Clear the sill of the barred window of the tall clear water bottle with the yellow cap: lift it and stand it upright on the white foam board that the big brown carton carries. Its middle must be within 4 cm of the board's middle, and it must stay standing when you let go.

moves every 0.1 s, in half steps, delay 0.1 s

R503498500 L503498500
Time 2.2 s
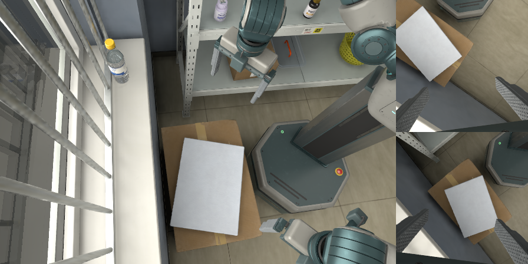C569 R539661347500600500579500439128e561567425 L568672241500600500579500439128e650608216

R501498502
R496500501500504503500
R483504504500508506500
R467508507499514511500
R450514509499518517500
R432518513497524521500
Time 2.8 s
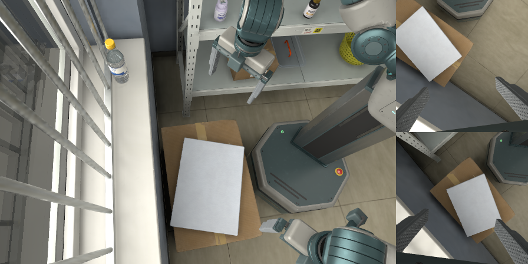C569 R536662347498600500576502436128e561567424 L568672241500600500579500439128e650608216

R418520518497530524500e492506497
R403522526495534528500
R393522532495536534500
R384524540493538538500
R378520545491540539500e493504495
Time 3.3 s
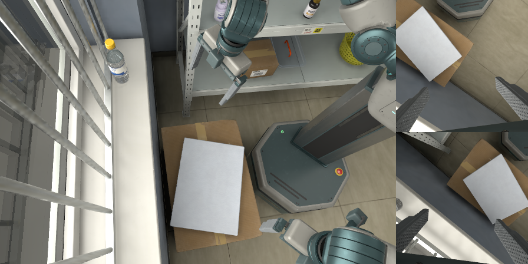C569 R518667351481598500560511421128e561568424 L568672241500600500579500439128e650608216

R374518550490538540500e493502495
R374516556488536542500e492502494
R376514562487534543500e493502495
R383510564484530543500e495504497
R392508567483526538500e496504498
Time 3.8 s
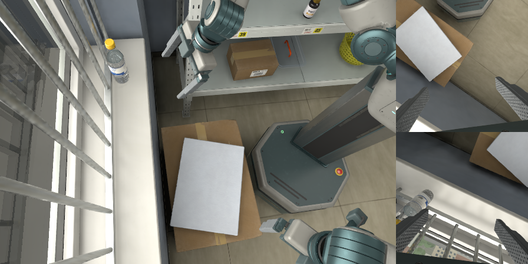C569 R492671361455589501532518407128e560568424 L568672241500600500579500439128e650608216

R404508567483520536500e494504500
R417510569483516533500e493506498
R431514567484510527500e494506500
R446516565484508522500e494506500
R460520564486504517500e494506500
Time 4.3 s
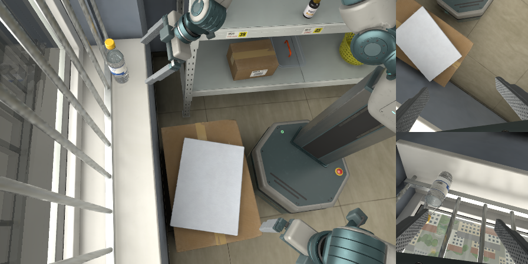C569 R470674376433574499514510402128e560568424 L568672241500600500579500439128e650608216

R473524563488502510500e494506500
R486528560490500506500e493506498
R494530558491500502500e495504497
R504530557493498498500e495504497
R510530555496498495500e495502497
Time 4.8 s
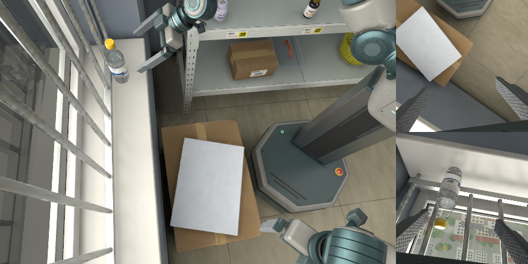C569 R465680387429570494512503401128e560569424 L568672241500600500579500439128e650608216

R515528551498500494500e495502497
R518526545499500493500e493502495
R517522538499500493500e495502494
R515516532499500493500e495502494
R512512524e495502494
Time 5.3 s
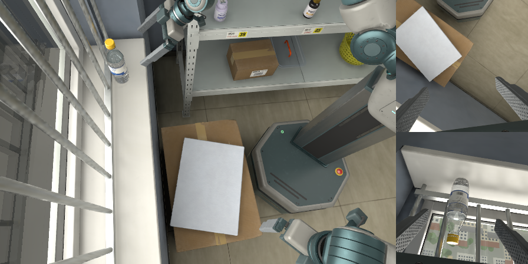C569 R467686398432573491513500401128e560569425 L568672241500600500579500439128e650608216

R509506516500500497500e493502495
Re493502495
hold
hold
hold
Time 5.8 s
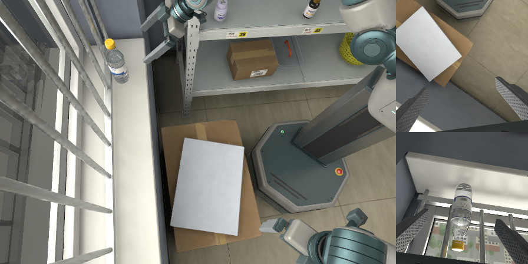C569 R468688401434574491513500401128e560569424 L568672241500600500579500439128e650608216

hold
hold
R504496499
R506494500
hold
R506494500
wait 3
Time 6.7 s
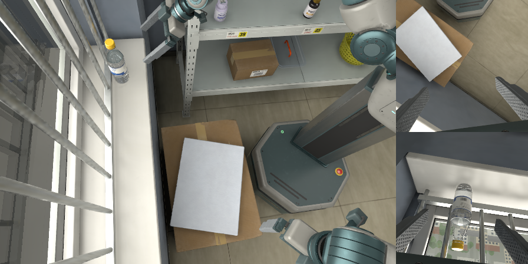C569 R468688401434574491513500401128e560568424 L568672241500600500579500439128e650608216

R486510499
R466524495
R441544490
R423558487
R410566485
R406570486
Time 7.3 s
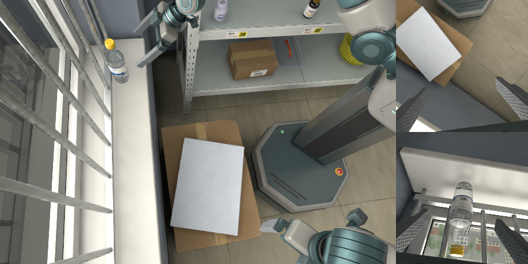C569 R458695399434575491513500401128e550578421 L568672241500600500579500439128e650608216

R409568486
R414564489500500500476
R430552492
R445540495500500503476
R465524496
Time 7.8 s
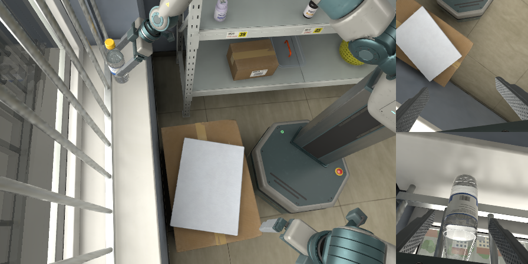C569 R440709396435575491513500401092e538595414 L568672241500600500579500439128e650608216

R477514498
hold
R499500498500500500500
hold
R503496500500500500462
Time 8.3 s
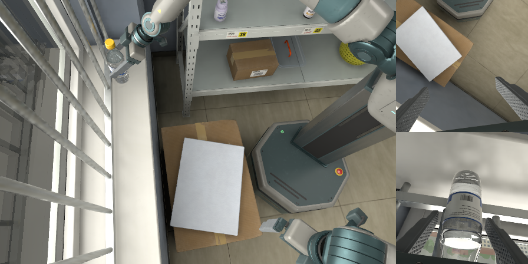C569 R436712396434574491513500401090e537598413 L568672241500600500579500439128e650608216

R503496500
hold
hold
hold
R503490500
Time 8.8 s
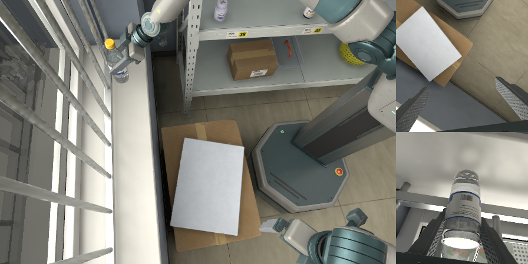C569 R435712395434574491513500401059e537598413 L568672241500600500579500439128e650608216

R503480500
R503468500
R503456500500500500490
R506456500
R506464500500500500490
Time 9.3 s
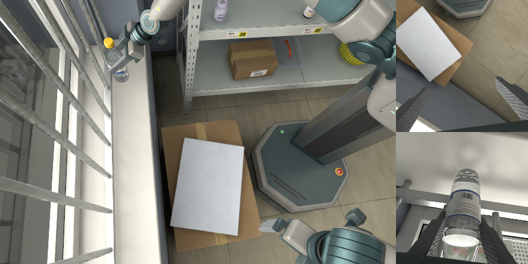C569 R435708395434574491513500401060e538594412 L568672241500600500579500439128e650608216

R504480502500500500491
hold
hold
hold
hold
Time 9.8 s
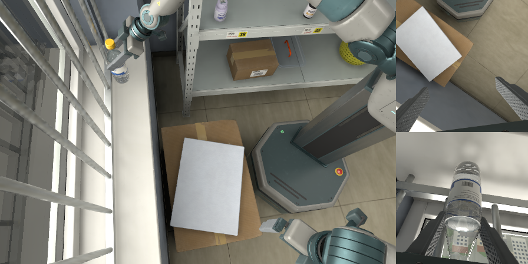C569 R435705395434574491513500401063e538592411 L568672241500600500579500439128e650608216

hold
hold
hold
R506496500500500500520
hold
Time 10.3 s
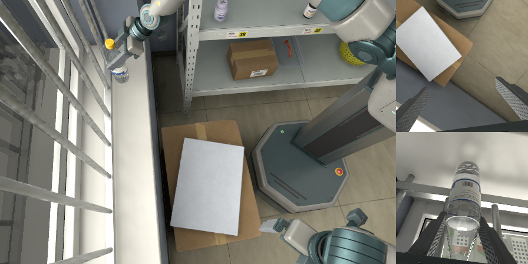C569 R435705395434574491513500401059e538592411 L568672241500600500579500439128e650608216

R503496500
hold
R503504500
R506518500
R506530500
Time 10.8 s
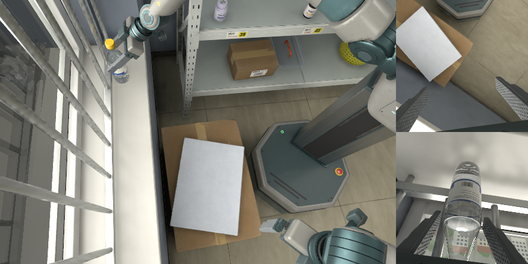C569 R436706395434575491513500401080e538593411 L568672241500600500579500439128e650608216

R506534500
R504528502
R504518502
R504508502
hold
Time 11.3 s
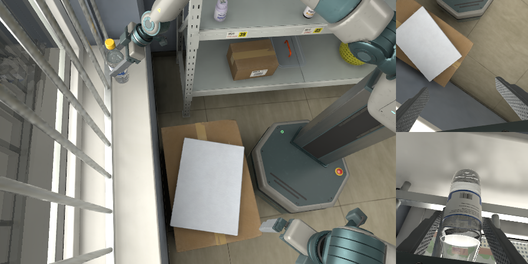C569 R436712395434575491513500401080e537598413 L568672241500600500579500439128e650608216

hold
hold
R503496500500500500470
hold
hold
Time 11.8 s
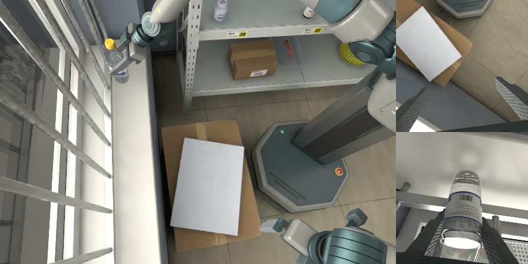C569 R436712395434575491513500401061e537598413 L568672241500600500579500439128e650608216

hold
R503492500
R503486500
R504476499
R504462499501500502490
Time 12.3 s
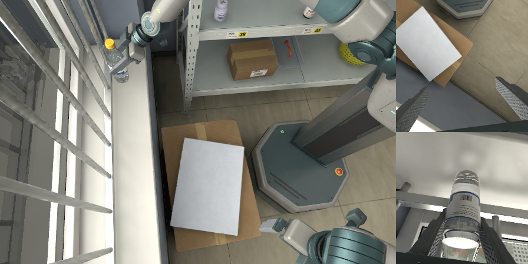C569 R436712395434575491513500401058e537598413 L568672241500600500579500439128e650608216

R506456500
R506456500
R504466502
hold
hold
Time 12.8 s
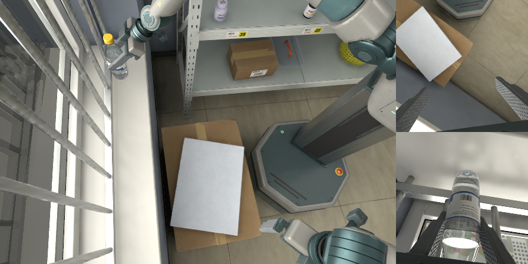C569 R436705395434575492513500401057e538592411 L568672241500600500579500439128e650608216

R504492502
R506492500498500501500
R506492500
hold
hold
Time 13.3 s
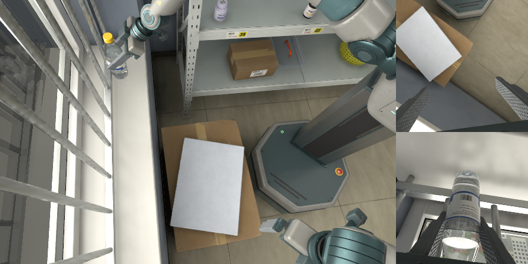C569 R436705395434574491513500401057e539592412 L568672241500600500579500439128e650608216

R519494494
R537494484500498500500
R562494473e512480508
R584494462500494500500e518474511
R606496451500492500500e522470516
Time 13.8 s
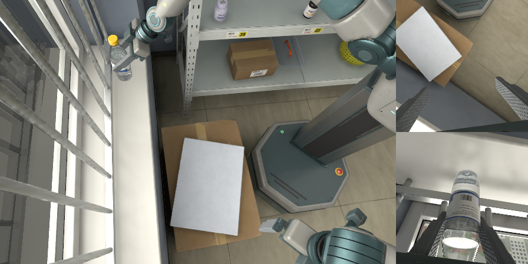C569 R444705392434574491514500401057e541588414 L568672241500600500579500439128e650608216

R619498439500490500500e525472520
R627500433499490498500e523478520
R630504427499488498500e517486517
R629508423499488498500e510494512
R626512420500486500500e502504506
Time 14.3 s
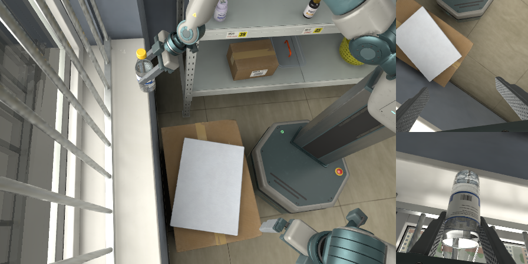C569 R466706380434574486521500402057e546584418 L568672241500600500579500439128e650608216

R624516417500484500500e494514500
R621520414500484500500
R619524411499484498500
R614528409499484498500
R609534406499482498500e470576502
